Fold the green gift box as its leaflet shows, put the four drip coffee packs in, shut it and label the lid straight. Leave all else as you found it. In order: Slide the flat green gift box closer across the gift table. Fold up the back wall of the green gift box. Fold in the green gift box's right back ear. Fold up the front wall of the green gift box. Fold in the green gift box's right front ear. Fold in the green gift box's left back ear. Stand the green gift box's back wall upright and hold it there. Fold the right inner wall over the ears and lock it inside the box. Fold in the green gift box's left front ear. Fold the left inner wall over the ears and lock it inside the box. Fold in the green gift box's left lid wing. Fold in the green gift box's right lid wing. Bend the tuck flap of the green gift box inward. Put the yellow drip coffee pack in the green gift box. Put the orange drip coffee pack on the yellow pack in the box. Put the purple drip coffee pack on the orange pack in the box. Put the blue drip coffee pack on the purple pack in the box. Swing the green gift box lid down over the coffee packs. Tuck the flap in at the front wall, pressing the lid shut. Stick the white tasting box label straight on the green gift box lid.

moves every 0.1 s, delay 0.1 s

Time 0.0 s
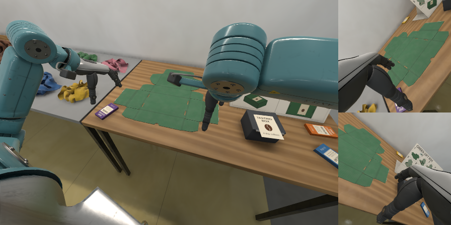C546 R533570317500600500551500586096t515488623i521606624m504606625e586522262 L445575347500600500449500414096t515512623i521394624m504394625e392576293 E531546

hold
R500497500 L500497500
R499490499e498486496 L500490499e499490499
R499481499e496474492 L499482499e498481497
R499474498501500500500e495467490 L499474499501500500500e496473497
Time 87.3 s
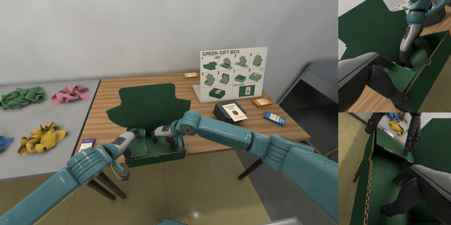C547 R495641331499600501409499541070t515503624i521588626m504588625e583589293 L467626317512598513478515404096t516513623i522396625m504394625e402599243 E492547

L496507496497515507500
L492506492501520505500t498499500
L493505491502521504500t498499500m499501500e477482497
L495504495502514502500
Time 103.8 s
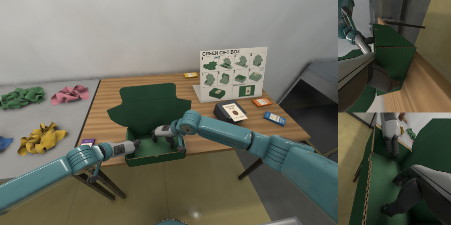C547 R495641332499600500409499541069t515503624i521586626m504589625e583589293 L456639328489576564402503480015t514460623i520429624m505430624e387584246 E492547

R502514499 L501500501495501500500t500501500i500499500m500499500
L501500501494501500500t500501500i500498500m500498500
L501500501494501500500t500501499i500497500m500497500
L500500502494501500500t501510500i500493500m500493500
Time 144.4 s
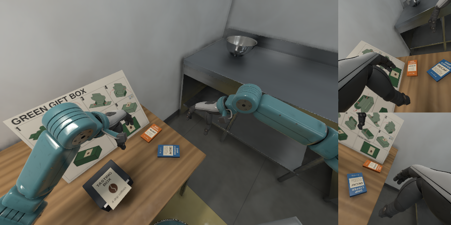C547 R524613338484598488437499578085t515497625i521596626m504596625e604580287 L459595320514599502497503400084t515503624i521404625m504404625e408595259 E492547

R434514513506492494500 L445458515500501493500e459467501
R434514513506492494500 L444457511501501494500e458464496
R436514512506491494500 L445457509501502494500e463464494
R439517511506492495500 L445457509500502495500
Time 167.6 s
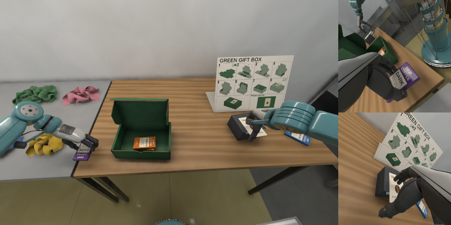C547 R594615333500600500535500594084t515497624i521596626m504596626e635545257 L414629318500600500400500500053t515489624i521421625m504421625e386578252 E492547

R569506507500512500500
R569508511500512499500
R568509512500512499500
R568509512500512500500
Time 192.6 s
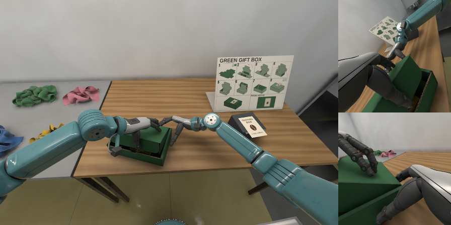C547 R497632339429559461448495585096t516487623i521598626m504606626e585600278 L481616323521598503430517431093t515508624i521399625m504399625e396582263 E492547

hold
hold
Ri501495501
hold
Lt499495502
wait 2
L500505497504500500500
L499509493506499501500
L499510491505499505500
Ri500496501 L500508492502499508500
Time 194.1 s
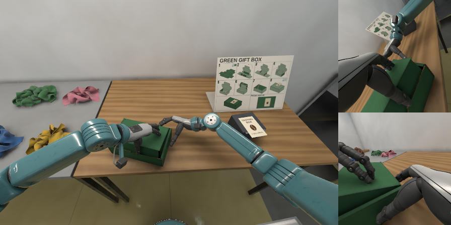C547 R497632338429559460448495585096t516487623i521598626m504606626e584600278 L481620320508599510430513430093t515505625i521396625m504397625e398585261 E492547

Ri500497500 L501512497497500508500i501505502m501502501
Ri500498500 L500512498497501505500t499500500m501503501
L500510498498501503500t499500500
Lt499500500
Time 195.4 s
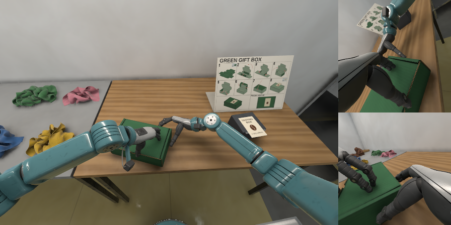C547 R497632338429558460448495585096t515487623i521597626m504606626e584600278 L481624319497600508429504430093t515508624i521401625m503398625e401585264 E492547

Li500500501
Li500503502
Li500502502
Ri500497501 Li500500501
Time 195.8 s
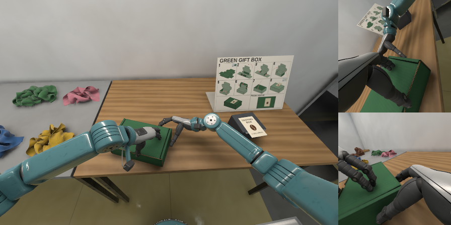C547 R497632338429559460448495585096t515487623i521598626m504606626e584600278 L481624319497600509429504430093t515507624i521400625m504398625e401585264 E492547

Li500499500m502505501
Ri500495501
Ri501496501
Li500495498
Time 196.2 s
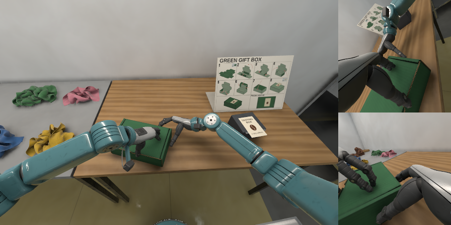C547 R497632338429559460448495585096t515487623i521597626m504606626e584600278 L481624319497600509429504430093t515508624i521400626m504398625e401585264 E492547

hold
Ri500497500 Lm502505501
Li500494498
Ri500498500
hold
Ri500497501 Li500499500
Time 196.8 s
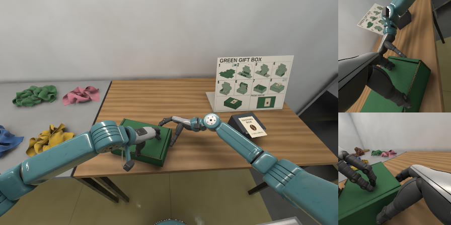C547 R497632338429559460448495585096t515487623i521598626m504606626e584600278 L481624319497600509429504430095t515508624i521397625m504398625e401585264 E492547

Ri500496501 Lm502506501
Lt500499500i500501500
Ri500494501 Li500502501
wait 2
Ri500494502
hold
Ri500495501
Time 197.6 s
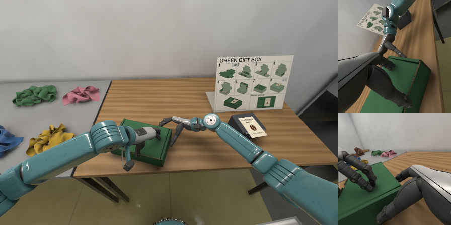C547 R497632338429559460448495585096t515487623i521597627m504606626e584600278 L481624319497600509429504430094t515508624i521398626m504399625e401585264 E492547

Ri500497500 Lt500498501
Ri500499500
Ri500499500
Ri500499500 Lt500497500
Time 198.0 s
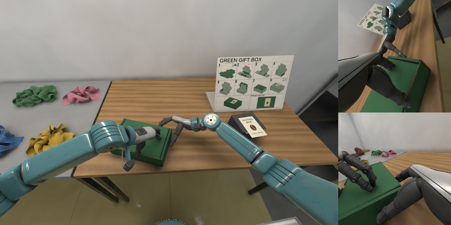C547 R497632338429559460448495585096t515487623i521597626m504606626e584600278 L481624319497600509429504430094t516508624i521398626m504398625e401585264 E492547

Ri500499500
Lm502506501
Lt499498500
Lt499497501m501507501
L499504498t499495501
Ri501498500 L499501497
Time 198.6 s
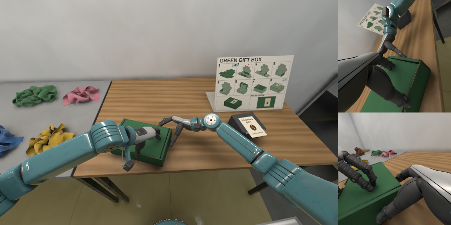C547 R497632338429559460448495585096t515487623i521598626m504606626e584600278 L481624319497600509429504430094t515507624i521398626m504398625e401585264 E492547

L499497498
Ri501497501 L499494498
Ri500496502 L500492499t500501500
L500491499t500504500m499496499
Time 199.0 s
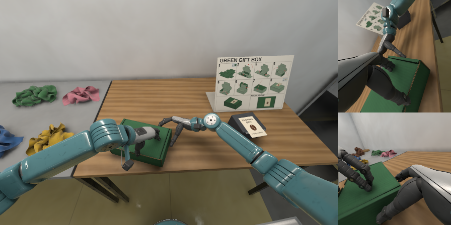C547 R497632338429559460448495585096t515487623i521597626m504606626e584600278 L480622318496600507429502430086t515503625i521399626m505405626e401585264 E492547

Ri500499500 L500493500m499494499
Ri500501499
Ri500504498
Ri500507498
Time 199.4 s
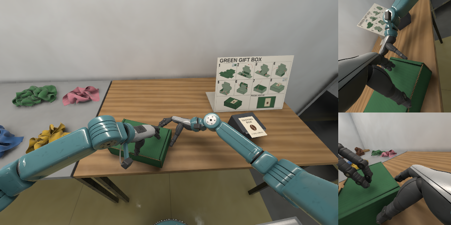C547 R497632338429559460448495585096t515487623i521594628m504606626e584600278 L480620318496600506429502430093t515507625i521399626m504399625e401584265 E492547

Ri500509497
Ri500510497
Ri500509497
L500500499
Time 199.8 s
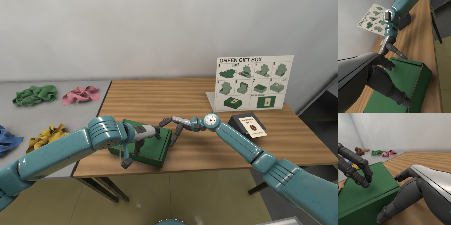C547 R497632338430559460448495585096t515487623i521601626m504606626e584600278 L480620318496600506429502430093t515507625i521399626m504399625e401584265 E492547

hold
hold
R501500501 L499497500
R508498504 L495480499
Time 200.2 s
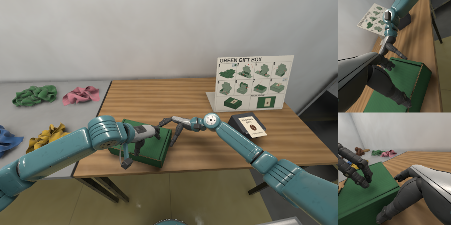C547 R497632338430559460448495585096t515487623i521601626m504606626e584600278 L480620317496600506429502430093t515507625i521399626m504399625e401584265 E492547

R514494506 L491466498
R518478504 L493472499
R517462500 L497489499
R517452498
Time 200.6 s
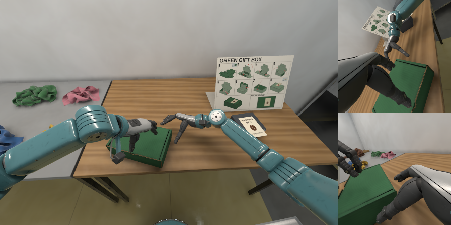C547 R503624340429559460448495585096t515487623i521601626m504606626e590597279 L478609317496600506429502430093t515507625i521399626m504399625e398579267 E492547

R515454497
R509471497
R503489499
hold
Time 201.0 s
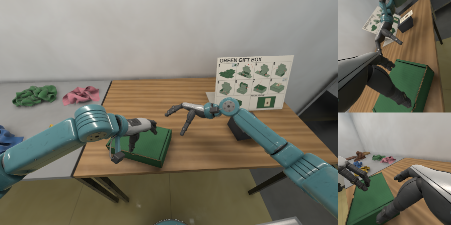C547 R508611339430559460448495585096t515487623i521601626m504606626e596593280 L478609317496600506429502430093t515507625i521399626m504399625e398579267 E492547

hold
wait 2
B500500499
B498501491
B494504477
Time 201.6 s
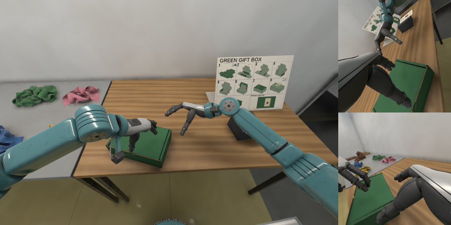C547 R508611339430559460448495585096t515487623i521601626m504606626e597593279 L478610317496600506429502430093t515507625i521399626m504399625e399579267 E492547

B490507461
B487510448
B486512438
B484513433
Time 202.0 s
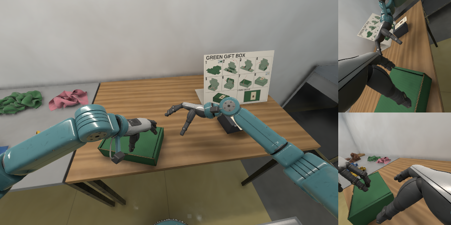C547 R508611339430559460448495585096t515487623i521601626m504606626e597593276 L478609317496600506429502430093t515507625i521399626m504399625e399579269 E492547

B484512432
R500500499 B485512435
B487511442
B489508454
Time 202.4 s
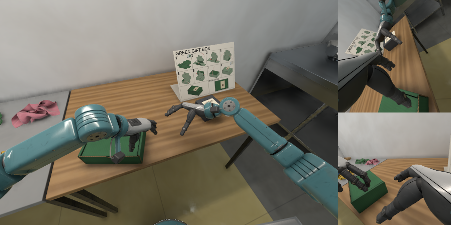C547 R508611339429559460448495585096t515487623i521601626m504606626e596593280 L478609317496600506429501430093t515507625i521399626m504399625e398579267 E492547

B492505469
B496503485
hold
hold
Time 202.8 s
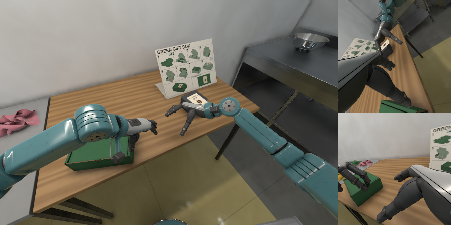C547 R508611339429559460448495585096t515487623i521601626m504606626e596593280 L478609317496600506429502430093t515507625i521399626m504399625e398579267 E492547

hold
hold
hold
hold
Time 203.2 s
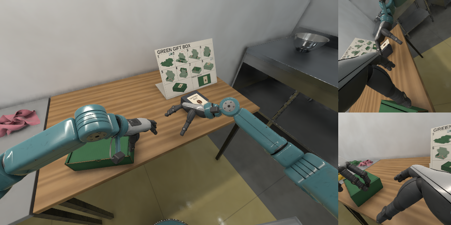C547 R508611339430559460448495585096t515487623i521601626m504606626e596593279 L478609317496600506429502430093t515507625i521399626m504399625e398579267 E492547

R519500510512504496500t500504501i500499500m500496500
R539499520523508492500t500509502i500494500m500490500
R549499524529509490500t500513501i500492499m500489500
R548500525529509490500t499513501m500489500
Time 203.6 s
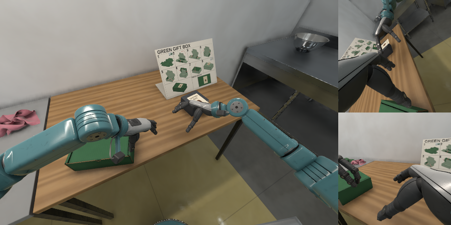C547 R520611346433572483454477586084t516496625i521594626m504598626e604591275 L478609317496600506429502430093t515507625i521399626m504399625e398579267 E492547

R546501525529510490500t499510500i500493499m500488500
R546501524529510490500t500510500i500489500m500488500
R547502524529510490500t500509500i500488500m500488500
R546503525529509491500t500510500i500495500m500495500
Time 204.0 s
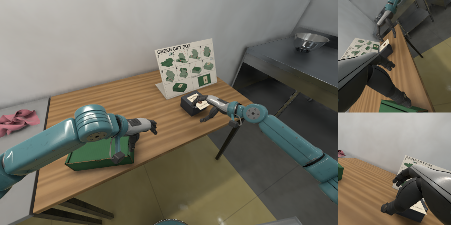C547 R540612358444579525460448576058t515509625i521582625m504583626e612589266 L478609317496600506429502430093t515507625i521399626m504399625e398579267 E492547

R543506526528509491500t500502500i500496500m500495500
R539512527526509491500t500502500e475529485
R523528526518507493500t500498500i501500500m500499500e455538494
R505541522509504496500t500504499i500497499m500498499
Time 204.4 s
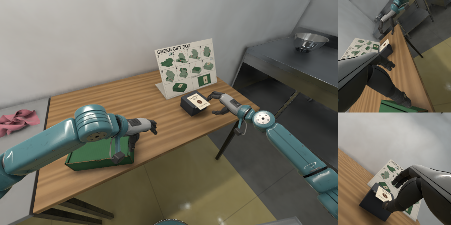C547 R556617370458571557461429559051t515513625i521579625m504579626e603599261 L478609317496600506429502430093t515507625i521399626m504399625e398579267 E492547

R495530514t500501500i500499500m500499500
R496512505501500499500t500502500i500499500m500498500
Rt500501500m499500500
hold
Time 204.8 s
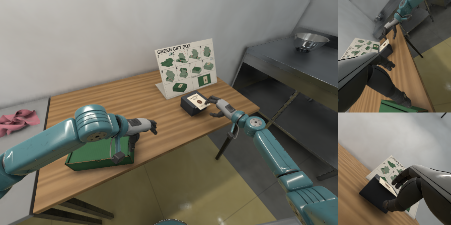C547 R555625374459569559461428557047t515515625i521578625m504577625e595603263 L478610317496600506429502430093t515507625i521399626m504399625e398579267 E492547

Rm500501500
hold
hold
R499500500
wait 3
R494500507t500505500i500495500m500495500
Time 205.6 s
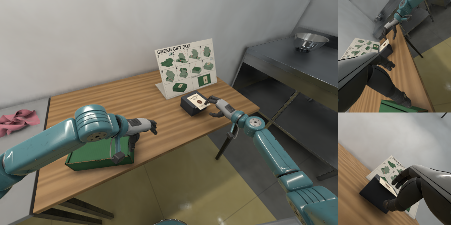C547 R555625374459570559460428557047t515516624i521578625m504578625e595603263 L478610317496600506429502430093t515507625i521399626m504399625e398579267 E492547

R489500514
R486501517t500505500i500495500m500495500
R488501515t500504500i500496500m500495500
R493500510t500504500i500496500m500495500
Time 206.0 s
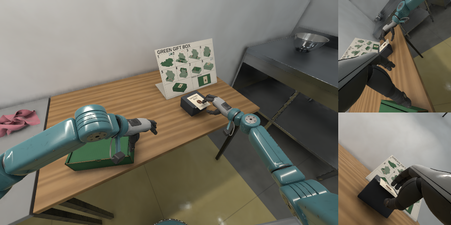C547 R551625378459570559460428557038t515520625i521573625m504573625e591603267 L478610317496600506429502430093t515507625i521399626m504399625e398579267 E492547

Rt500504500i500496500m500495500
Rt500505500i500496500m500495500
Rt500505500i500496500m500495500
Rt500505500i500496500m500495500
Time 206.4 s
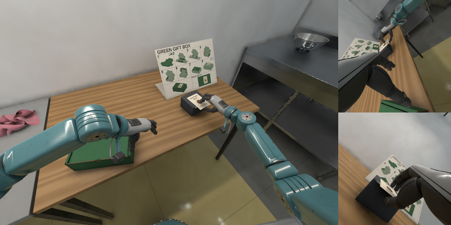C547 R549625381459570559460428557026t515526625i521567625m504566625e589603270 L478610317496600506429502430093t515507625i521399626m504399625e398579267 E492547

Rt500505500i500496500m500495500
Rt500505500i500496500m500495500
Rt500505500i500495500m500495500
Rt500505500i500495500m500495500
